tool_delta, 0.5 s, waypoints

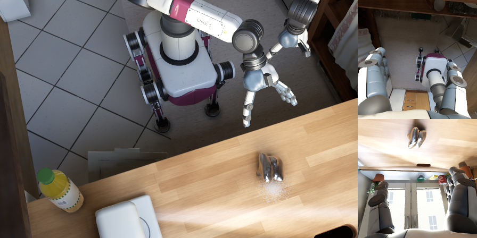R 233 1053 532, 31 79 -53, 86 0 50, 126, tips 0 -75 145, 23 74 147, 0 74 147, -23 74 147. L 348 1200 824, 0 100 1, -95 0 -31, 126, tips 0 76 145, 23 -74 147, 0 -74 147, -23 -74 147. Camera 2240, -2 90 43, 100 2 0

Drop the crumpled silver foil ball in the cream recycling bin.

R581497611500503500500t500500500i500500500m500500500r500500500 L502500634500498500500
